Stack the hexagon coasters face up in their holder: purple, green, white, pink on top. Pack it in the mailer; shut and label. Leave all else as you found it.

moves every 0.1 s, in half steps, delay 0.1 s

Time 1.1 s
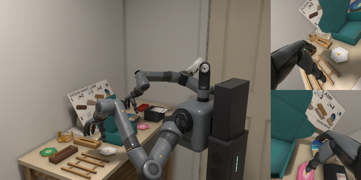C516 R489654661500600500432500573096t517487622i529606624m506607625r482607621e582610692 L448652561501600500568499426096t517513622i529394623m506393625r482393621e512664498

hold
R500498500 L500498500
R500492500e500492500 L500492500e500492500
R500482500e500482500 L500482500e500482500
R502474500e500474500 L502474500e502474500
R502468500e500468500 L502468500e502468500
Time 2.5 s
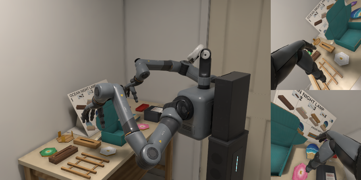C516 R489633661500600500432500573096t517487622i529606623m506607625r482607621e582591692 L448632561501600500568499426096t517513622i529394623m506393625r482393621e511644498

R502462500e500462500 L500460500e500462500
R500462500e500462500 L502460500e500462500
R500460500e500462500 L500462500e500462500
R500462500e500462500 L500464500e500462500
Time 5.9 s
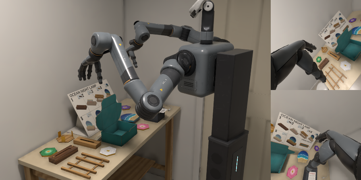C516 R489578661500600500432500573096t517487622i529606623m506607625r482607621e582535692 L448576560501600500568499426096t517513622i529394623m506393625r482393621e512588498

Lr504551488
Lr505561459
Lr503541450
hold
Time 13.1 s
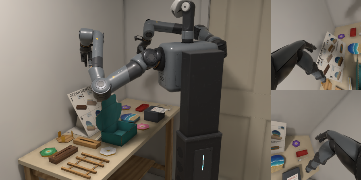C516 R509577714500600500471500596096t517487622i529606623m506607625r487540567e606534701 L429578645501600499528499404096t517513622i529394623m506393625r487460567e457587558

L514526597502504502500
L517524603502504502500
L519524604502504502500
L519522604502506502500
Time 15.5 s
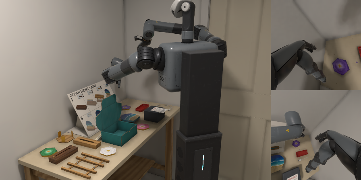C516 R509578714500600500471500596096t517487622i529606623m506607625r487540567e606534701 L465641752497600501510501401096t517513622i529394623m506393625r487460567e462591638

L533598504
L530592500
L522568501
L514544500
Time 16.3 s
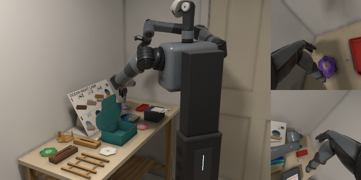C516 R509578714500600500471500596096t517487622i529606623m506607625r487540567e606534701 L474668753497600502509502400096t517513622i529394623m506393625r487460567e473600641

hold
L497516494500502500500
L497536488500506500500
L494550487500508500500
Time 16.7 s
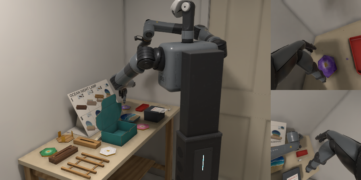C516 R509578714500600500471500596096t517487622i529606623m506607625r487540567e606534701 L473671752497600502507502400096t517513622i529394623m506393625r487460567e473600641

L494554487500508500500
L497548490
L499536496
L502526500
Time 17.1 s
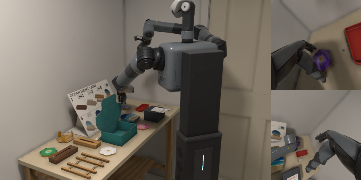C516 R509578714500600500471500596096t517487622i529606624m506607625r487540567e606534701 L472681750497600502503502400096t517513622i529394623m506393625r487460567e476603641

L500518500
L500508500
hold
hold
hold
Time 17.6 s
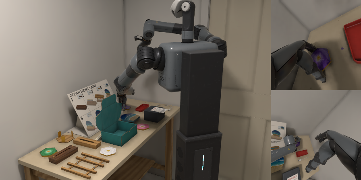C516 R509578714500600500471500596096t517487622i529606623m506607625r487540567e606534701 L473684750497600502503502400096t517513622i529394623m506393625r487460567e479603642

L500506500
L500508500
L500508498
hold
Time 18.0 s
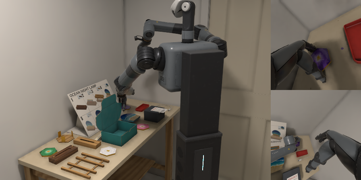C516 R510577714500600500471499596096t517487622i529606624m506607625r487540567e606534701 L473685750496600502503502400096t517513622i529394623m506393624r487460567e479603643

hold
Lt500494502i499505501m500506500
Lt500489502i499511501m500512500
Lt500488502i499511501m500513501
Li499505500m500512501
Lt501496501i500500501m500506500
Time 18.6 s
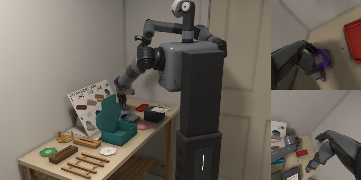C516 R510577714500600500471499596096t517487622i529606623m506607625r487540567e606534701 L473684750496600502503502400090t516509623i528404625m506401624r487460567e479603643

Li500500501m500505500
Lt501493501i500503500m500501500r500500499
Lt501487502i500506500m500503500r500500498
Lt501480503i499509501m500506501r500500497
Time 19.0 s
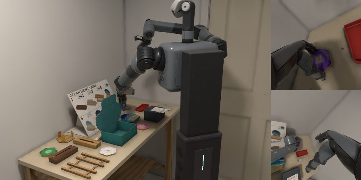C516 R509577714500600500471500596096t517487622i529606623m506607625r487540567e606534701 L473684750496600502503502400087t516509623i528404625m506406624r487460567e479603643

Lt501479503m500508501r500500497
Lt501479502i499509501m500507500r500500497
Li499510501r500500497
Lr500500497
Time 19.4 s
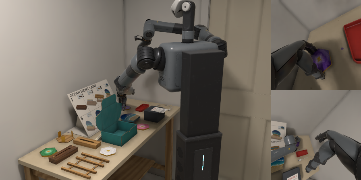C516 R510577714500600500471499596096t517487622i529606623m506607625r487540567e606534701 L473684750496600502503502400083t516506623i528405625m506408625r487460563e479603643

Lt502480502r500500497
hold
L498506498r500499497
L498494498
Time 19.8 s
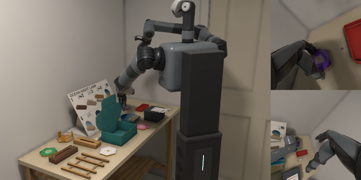C516 R510577714500600500471499596096t517487622i529606623m506607625r487540567e606534701 L473684750496600502503502400083t516506623i528405625m506408624r487460560e479603643

L498476498
L500454500r500499499
L503434496
L507414489500502500500
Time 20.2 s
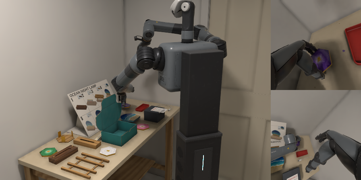C516 R509578714500600500471500596096t517487622i529606624m506607625r487540567e606534701 L473678750497600502503502400082t516505623i528405625m506408624r487459557e475603640

L512402482500504500500i499510501r500499499e446474469
L515394476500504500500
L512394468498504500500
L509396461498504500500
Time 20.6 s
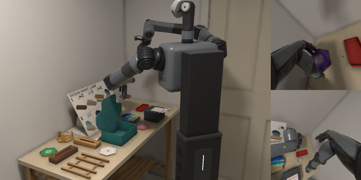C516 R509578714500600500471500596096t517487622i529606623m506607625r487540567e606535701 L475656746496600502501502400082t516505623i528405625m506408624r486458556e464598633

L506402451
L499402442500504498500
L491410433500506498500
L484422421e453452433
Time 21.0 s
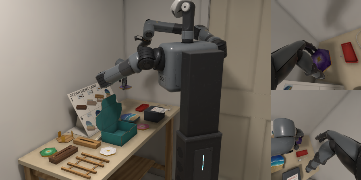C516 R509578714500600500471500596096t517487622i529606623m506607625r487540567e606535701 L475634734496600503498503400082t516505623i528405625m506408624r486457556e454592624

L477436414498504500500
L470444409498504500500
L468454403498504498500
L463464402498504498500
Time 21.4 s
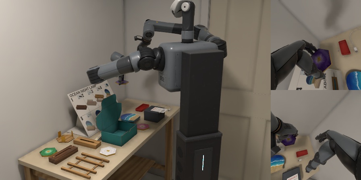C516 R509578714500600500471500596096t517487622i529606624m506607625r487540567e606534701 L470621716496600503495503400082t516505623i528405625m506408624r486457556e445581606

L462474406
L465482418498502500500
Re502500500 L466484426e507378427
L472488439498502498500e515386446
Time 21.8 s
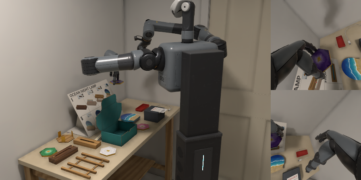C516 R509578714500600500471500596096t517487622i529606623m506607625r487540567e606534701 L462615696496600503494503400082t516505623i528405625m506408624r486457556e442564585

L484496454498504498500t503481502i499511501e515452458
L485498462
L479498462
L475498459498500500500
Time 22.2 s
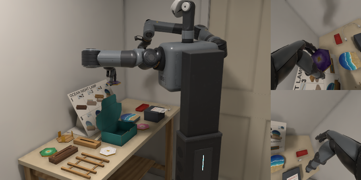C516 R510578714500600500471500596096t517487622i529606623m506607625r487540567e606534701 L458614686497600503492503400082t517505623i528405625m506408624r486457556e445552573

L468500440498502500500
L457500417
L449500402498502500500
L445502398
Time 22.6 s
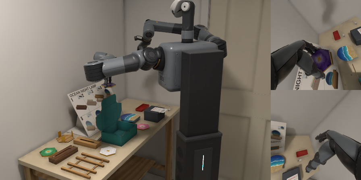C516 R509578714500600500471500596096t517487622i529606623m506607625r487540567e606534701 L450614671497600503491503400082t517505623i528405625m506408624r486457556e451565559

L445510402498502500500
L444516406498504500500
L442518407
L442518409498502500500e550540467
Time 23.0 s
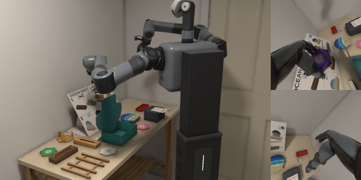C516 R509578714500600500471500596096t517487622i529606623m506607625r487540567e606534701 L437616649496600503489503401082t517505623i528405625m506408624r486457556e464575543

L442520411498504500500t501481502e544544478
L439524413498504498500
L435530415
L435534419498502498500
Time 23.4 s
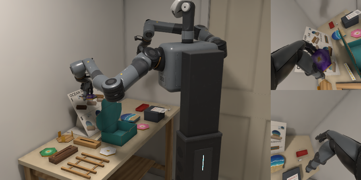C516 R509578714500600500471500596096t517487622i529606623m506607625r487540567e606535701 L424620629497600503487502401082t517505623i528405625m506408624r486457556e474582537

L432540424500504500500
L427546433500504500500
L423554447498504500500
L421562464498506500500
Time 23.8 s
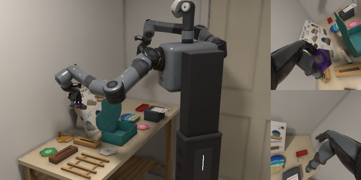C516 R509577714500600500471500596096t517487622i529606623m506607625r487540567e606535701 L408630613497600503484502401082t516505623i528405625m506408624r486457556e475585537

L424568491500506500500
L430574523500504500500
L440572550498504502500
L448568565
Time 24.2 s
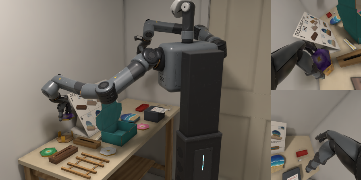C516 R509578714500600500471499596096t517487622i529606623m506607625r487540567e606535701 L392646613498600503480503402082t516505623i528405625m506408624r486457556e465589549

L463560529
L480552470e492508519
L496558470e502512512
L506570513e500526532
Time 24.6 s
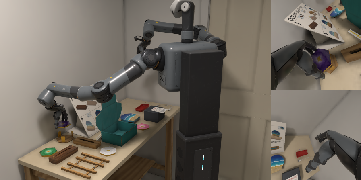C516 R509578715500600500471500596096t517487622i529606623m506607625r487540567e606534701 L385659615497600502479501402082t516505623i528405625m506408624r486457556e458592561

L507564539e497528539
L503544540
L501520526500500500500
L501504510t501482502
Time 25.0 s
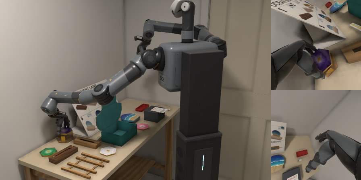C516 R509578714500600500471500596096t517487622i529606623m506607625r487540567e606534701 L386671622497600502479502402082t516505623i528405625m506408624r486457556e458597568

hold
hold
hold
hold
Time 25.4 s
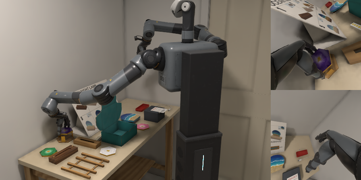C516 R509577714500600500471499596096t517487622i529606623m506607625r487540567e606534701 L386671622497600503479502402082t516505623i528405625m506408624r486457556e458597569

hold
hold
hold
L499500496504498501500
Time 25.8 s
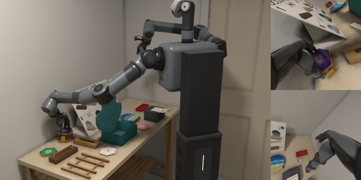C516 R509578714500600500471500596096t517487622i529606623m506607625r487540567e606534701 L386671622497600502479502402082t516505623i528405625m506408624r486457556e458597569

L498500496510496501500
L498502496516496500500
L496502497522494499500
L495504495520494499500
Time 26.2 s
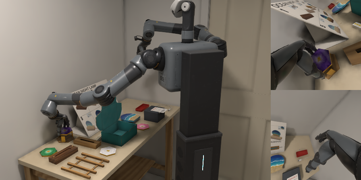C516 R509578714500600500471500596096t517487622i529606623m506607625r487540567e606534701 L386672622496599512482511402082t516505623i528405625m506408624r486457556e459598569

L498502496512496500500
L500506500
L500508500
L500508498
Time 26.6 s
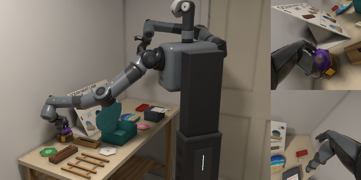C516 R509578714500600500471500596096t517487622i529606623m506607625r487540567e606534701 L385673621496598519485518403082t516505623i528405625m506408624r486457556e460600570

L501506496
L501506496496500499500
L500508498492500499500
L498508502488500500500
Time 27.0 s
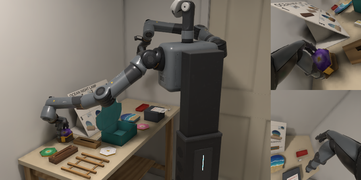C516 R509578714500600500471500596096t517487622i529606623m506607625r487540567e606534701 L385674620497598517485516403082t516505623i528405625m506408624r486457556e460600570

L501508504486500500500
L501508506488500502500
L501510504488500502500
L501510504490500499500
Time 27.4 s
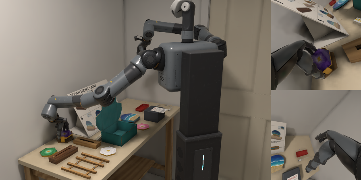C516 R509578714500600500471500596096t517487622i529606623m506607625r487540567e606534701 L385677621496600508485507401082t516505623i528405625m506408624r486457556e459600572

L500508502492500499500
L500508502494500501500
L500510500
L502510500
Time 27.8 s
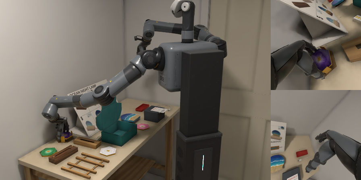C516 R509578714500600500471500596096t517487622i529606623m506607625r487540567e606534701 L385679621496600502485502401082t516505623i528405625m506408624r486457556e458600573

L502510500
L500512502
L500512502
L500512500
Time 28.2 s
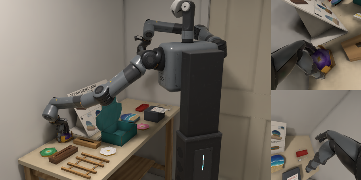C516 R509578714500600500471500596096t517487622i529606623m506607625r487540567e606534701 L385681621496600502485502401082t516505623i528405625m506408624r486457556e458600575

L500512500
L500500500
hold
hold
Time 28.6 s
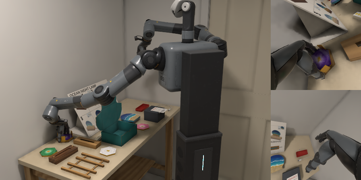C516 R510578714500600500471500596096t517487622i529606623m506607625r487540567e606534701 L385682621496600502485501401082t516505623i528405625m506408624r486457556e457601576

L500500500
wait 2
Lt502484502m499506500
L500498500t501492501i500505501m500503500
Lt500501500i500499500m500499500
L502496500
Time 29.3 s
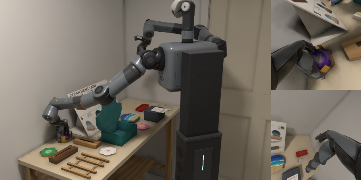C516 R509578714500600500471500596096t517487622i529606623m506607625r487540567e606534701 L385682621496600502485501401083t516506623i528405625m506408624r486457556e458601576

Lt500501500i500499500m500498500
L500496500t500501500i500498500m500498500
L500494500t500503500i500497500m500496500
L500486500t501506498i501494499m500488500r500501504
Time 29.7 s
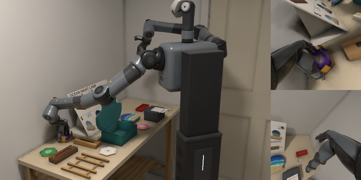C516 R509578714500600500471500596096t517487622i529606623m506607625r487540567e606534701 L385682621496600502485502401087t516508623i528402625m506406624r486457556e458601575

L500476500t501504499i501493499m500488500r500502506
L500454498m500492500r500502507
L499436494500498498500r500501506
L495434478500484498500r500500504
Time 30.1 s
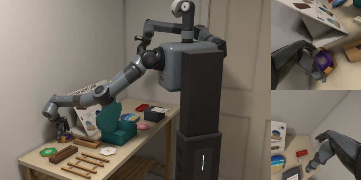C516 R509578714500600500471500596096t517487622i529606623m506607625r487540567e606534701 L385676622496600502485502401096t517513622i529394624m506393625r487460562e458599571

L491446459500470500500
L484462438500456500500r500500501
L478476424502446500500r500500501
L478488418502442500500
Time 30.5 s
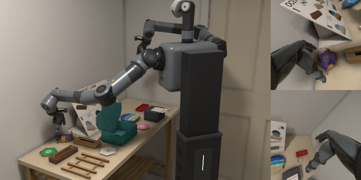C516 R509578714500600500471500596096t517487622i529606623m506607625r487540567e606534701 L383664613496600501506501400096t517513622i529394623m506393625r487460566e463596558

L478498420502440500500e538492449
L478510420500440500500
L478518422500444500500
L478526424500448500500
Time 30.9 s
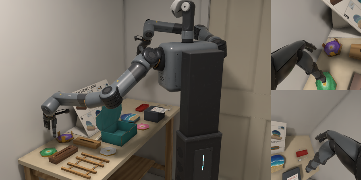C516 R509577714500600500471500596096t517487622i529606623m506607625r487540567e606534701 L378663595496600500549502413096t517513622i529394623m506393625r487460567e471594547

L481530432500454500500
L485528447500470500500
L490520467
L496510484498498500500
